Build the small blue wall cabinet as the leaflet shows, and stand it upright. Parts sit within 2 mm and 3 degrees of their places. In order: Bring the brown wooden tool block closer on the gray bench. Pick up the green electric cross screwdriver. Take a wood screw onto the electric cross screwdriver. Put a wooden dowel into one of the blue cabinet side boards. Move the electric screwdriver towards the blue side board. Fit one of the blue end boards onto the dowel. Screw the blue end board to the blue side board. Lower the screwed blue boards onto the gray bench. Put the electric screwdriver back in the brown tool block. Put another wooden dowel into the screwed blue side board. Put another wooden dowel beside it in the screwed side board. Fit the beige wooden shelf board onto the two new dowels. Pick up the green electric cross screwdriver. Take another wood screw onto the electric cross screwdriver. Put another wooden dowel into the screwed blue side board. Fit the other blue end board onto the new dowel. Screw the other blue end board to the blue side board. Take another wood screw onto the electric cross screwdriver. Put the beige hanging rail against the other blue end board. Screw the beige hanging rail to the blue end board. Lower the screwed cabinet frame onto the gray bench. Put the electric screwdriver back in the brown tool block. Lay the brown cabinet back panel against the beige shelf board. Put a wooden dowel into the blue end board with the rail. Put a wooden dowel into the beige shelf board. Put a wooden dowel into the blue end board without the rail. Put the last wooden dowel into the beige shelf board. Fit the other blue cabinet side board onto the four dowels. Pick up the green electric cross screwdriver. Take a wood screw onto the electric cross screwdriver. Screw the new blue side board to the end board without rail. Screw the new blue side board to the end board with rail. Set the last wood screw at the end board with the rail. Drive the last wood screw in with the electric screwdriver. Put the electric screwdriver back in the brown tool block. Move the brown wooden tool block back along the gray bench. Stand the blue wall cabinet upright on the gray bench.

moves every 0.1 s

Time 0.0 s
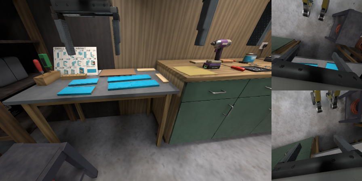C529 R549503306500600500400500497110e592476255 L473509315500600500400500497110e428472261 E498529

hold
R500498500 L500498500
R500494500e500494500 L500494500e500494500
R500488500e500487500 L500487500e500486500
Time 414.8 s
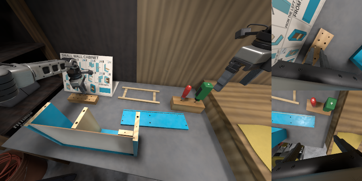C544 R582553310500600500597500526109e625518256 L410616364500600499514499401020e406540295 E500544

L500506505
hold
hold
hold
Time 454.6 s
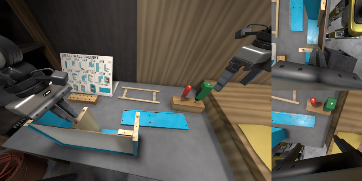C544 R582553310500600500597500526109e625518256 L448570288525597494475500403006e373522253 E500544

L499507501
L499507500
L500506500
L500504500
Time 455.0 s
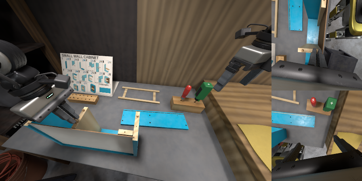C544 R582553310500600500597500526109e625518256 L448572288525597493475500403006e373523253 E500544

L500504501
hold
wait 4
L499502501
L499502501501500500514
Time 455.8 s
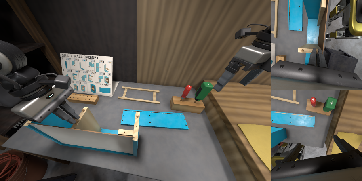C544 R582553310500600500597500526109e625518256 L448573288525596493475500403006e373523253 E500544

L499501501
hold
hold
hold
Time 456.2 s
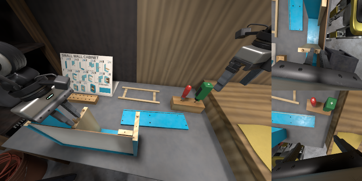C544 R582553310500600500597500526109e625518256 L448573288525597494475501403020e373523252 E500544

L499499500501500504500
L498498500502500508500
L498496501503500513500
L498494502504500516500e512478524
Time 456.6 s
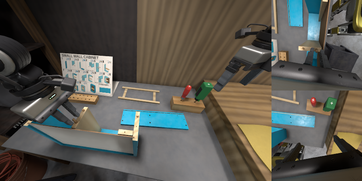C544 R582553310500600500597500526109e625518256 L447572289512599498474501403020e375520257 E500544

L499493504504500514500
L500492506503500509500
L501495508501500504500
L502498508
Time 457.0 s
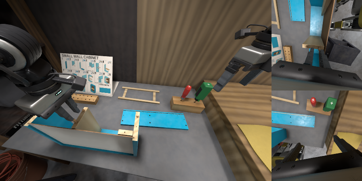C544 R582554310500600500596500526109e625519256 L447569291500600501474501403020e379514264 E500544

L502500505
L501501502
L500503500
L500506500
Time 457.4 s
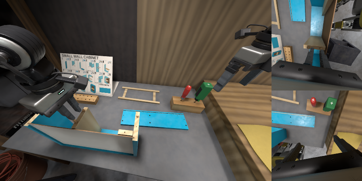C544 R582554310500600500597500526109e625519256 L447570292500600501474501403020e380513265 E500544

L500509500
L500511500
L500513500
L499517500
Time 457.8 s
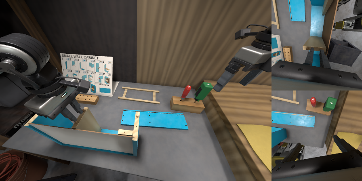C544 R582554310500600500597500526109e625519256 L447573293500600501474501403020e380515266 E500544

L499520500
L499522500
L499522500
L499521500
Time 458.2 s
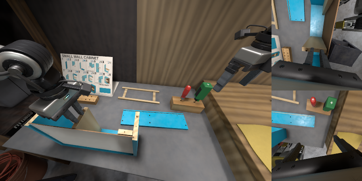C544 R582554310500600500597500526109e625519256 L447576293500600500474500403020e380516267 E500544

L499520500
hold
hold
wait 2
R494506503500506500500 L499511500
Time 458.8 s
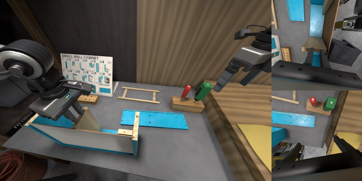C544 R582554310500600500597500525109e625519256 L447575293500600500474500403020e380516267 E500544

R489515505500514500500 L498500501501499499516
R482526506500522500500 L493484503501495499500e496494489
R476534506500528500500 L486469507501490500540
R472541506500532500500 L472465516501481500540
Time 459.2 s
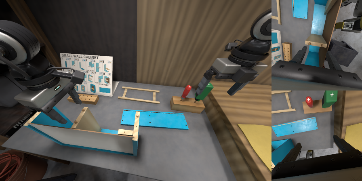C544 R574566312500600500600499490109e624519260 L443566295500600500485500401077e379514263 E500544

R471545507500533500500 L458471525501473500540
R469547508500532500500e488503526 L449475530500469500534
R468548508501532500500e485503529 L450476529500469500500
R468549508501533500500e481506532 L459481523500473500500
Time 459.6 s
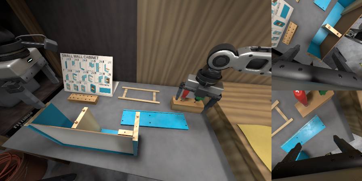C544 R561587315501600500584499445109e619521271 L423556306501600500529500404110e375517254 E500544

R468550508501533500500 L471487517501480501500
R468549508501533501500 L485494509500489501500
R469548508501532501500 L495498503
R470547508500532500500
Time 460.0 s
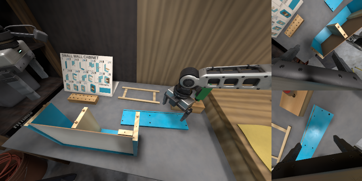C544 R547607319501600500549499413109e608527285 L417553309500600500542500409110e374517254 E500544

R470546508500533500500e470521527
R471543507501533500500
R474539506501531500500
R480530505501525501500
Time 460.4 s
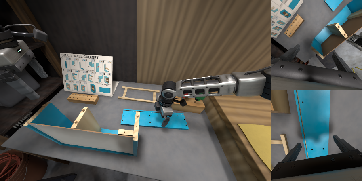C544 R535625321501600499505499400109e596537295 L417553309500600500542500409110e375517254 E500544

R487520504501518500500
R494510503501510500500
R498503501
hold
hold
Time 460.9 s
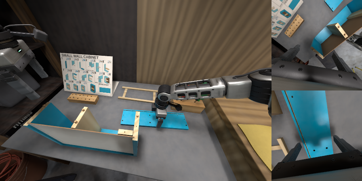C544 R533628322501600500492500400109e592541297 L417553309500600500542501409110e375517254 E500544

hold
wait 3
R500502500
R500503501
R499504501499499501500
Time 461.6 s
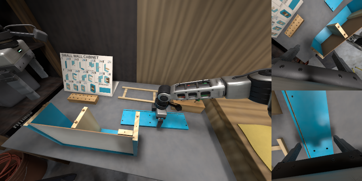C544 R533629322500600500493500400109e592541297 L417553309500600500542500409110e375517254 E500544

R499505501
R499506500
R499505500
R500505500
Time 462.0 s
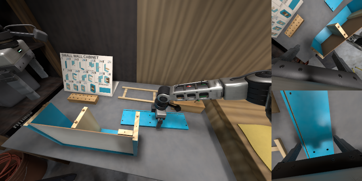C544 R532631322500600500493499400109e591543297 L417553309500600500542500409110e375517254 E500544

R500505500
R500506500
R500506500
R500505500
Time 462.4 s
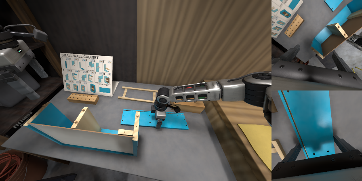C544 R532634322500600500493499400109e591544297 L417553309500600500542500409110e375517254 E500544

R500504500
R500503500
R500502500
hold
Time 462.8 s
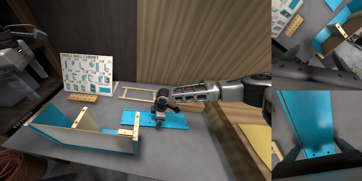C544 R532635322500600500493499400109e590545297 L417553309500600500542500409110e375517254 E500544

hold
R500500500500500500460
R500500500500500500460
R500500500500500500490
R500500500500500500490
R500500500500500500490
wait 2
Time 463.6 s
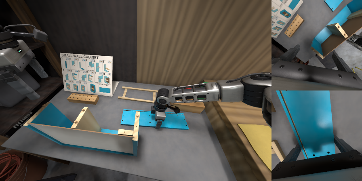C544 R532635322500600500493499400105e590545297 L417553309500600500542500409110e375517254 E500544

R500493500
R500484500
R499471502e505482500
R500460503e507477499
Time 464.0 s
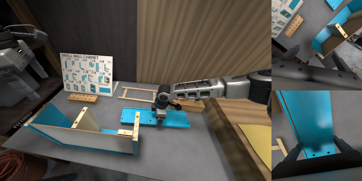C544 R532627323500600500493500400105e591542297 L417553309500600500542500409110e374517253 E500544

R500451506e508475498 L500500500
R500446508e509472497
R500442508e506472497
R500441506e505471496
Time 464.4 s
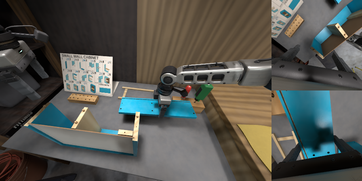C544 R533604326500600499493499400105e595531296 L417554309500600500542500409110e375517254 E500544

R500441504e505473495
R500442503e503475495
R498445506502499501500e502476495
R495452510506498502500e501479495
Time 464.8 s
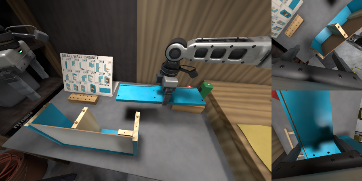C544 R532583327500600501494501400105e596519294 L417554309500600500542500409110e374517254 E500544

R489468517513495505500e503487495
R483484523520492508500e504496496
R479493525524490510500e506502496
R476493525526490511500
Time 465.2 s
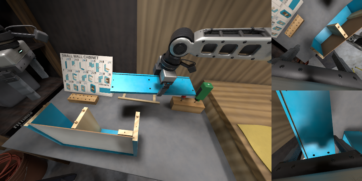C544 R526574336488596526503526404105e598516292 L417553309500600500542500409110e374517254 E500544

R475493523527490512500
R475492521526490513500
R474491519526490514500
R473490517526490515500
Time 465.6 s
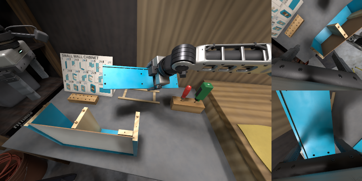C544 R515571346466575556508562422105e601522291 L417553309500600500542500409110e375517254 E500544

R472490514525489515500
R472489512524489516500
R471489510524489517500
R472489508524489517500 L501500500500499499500
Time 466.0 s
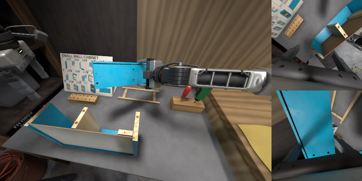C544 R502566352439537571499589454105e603536290 L417553309500600500542500409110e375517254 E500544

R472490505523489518500 L507501504500495495500
R473490503522489518500 L516501509498490490500
R475492501520489518500 L525502515496485485500
R478494500517490518500 L531502519495481482500
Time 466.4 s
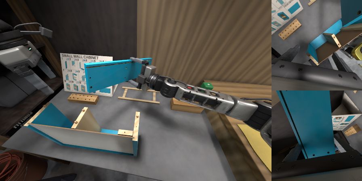C544 R490562353423497564481596481105e598562286 L425554314517599498556489418110e375516256 E500544

R481496499515490517500 L535502521494480481500
R483498498513491516500 L537502522492480480500e508495516
R487500498511492516500 L539502523491480480500e509497518
R490499498509493515500 L542501526489480479500e511500522
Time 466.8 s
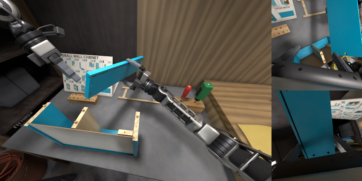C544 R484562352419468549460592495105e577591272 L441555324545589495571461441110e379515264 E500544

R493498499506495512500 L545502528486479478500
R496498499503498507500 L545501529483480477500
L544500528482481477500
L542499526480483477500
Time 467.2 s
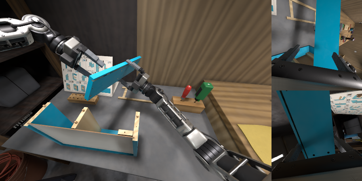C544 R482562352421459545453588497105e566596268 L460555336573568492564427476110e385518275 E500544

L538499523480485479500
L528499518484489483500
L518499512489492488500
L508499505495496494500
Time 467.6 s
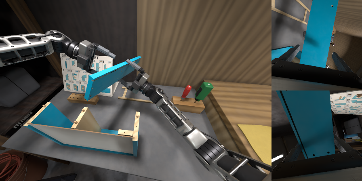C544 R482562352420459545453588497105e566596268 L471555343587549492549413500110e390524283 E500544

L503500501
L500500500500500500500
hold
L500500499
hold
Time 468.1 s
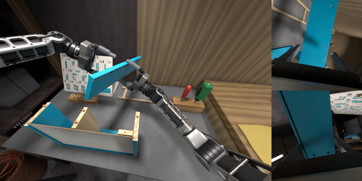C544 R482562352420459545453588497105e566596268 L471555343588547492548412502110e391524283 E500544

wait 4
L500499499
R500498499
hold
hold
L504503500
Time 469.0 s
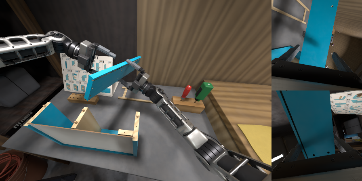C544 R482562352420459545453588497105e566596268 L471555343588548492548412502110e390524283 E500544

L508506499
L513509498499500500500
L515510498
L516509498
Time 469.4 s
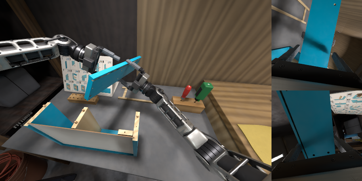C544 R482562352420459545453588497105e566596268 L475558343588547492548412503110e392525285 E500544

L515508499
L511506499
L508504499
L504502499
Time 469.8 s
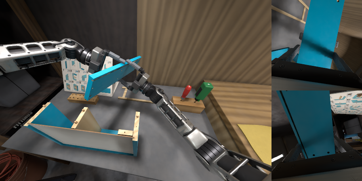C544 R482562352420459545453588497105e566596268 L481561342588547491548412503110e394526287 E500544

hold
hold
L500500500500500499460
L500500500500500499460
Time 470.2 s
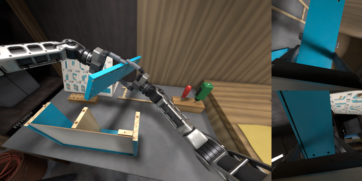C544 R482562352420460545454589497105e566596268 L482561342588547491547412503104e394527287 E500544

L500500500500500500490
L500499500500500500490
L500500499500500500490
R500499500
L500500500
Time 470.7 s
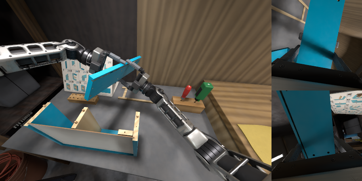C544 R482562352420460545454589497105e566596268 L482561342588547492547412503105e394527287 E500544

hold
hold
R500499500500500500510
hold
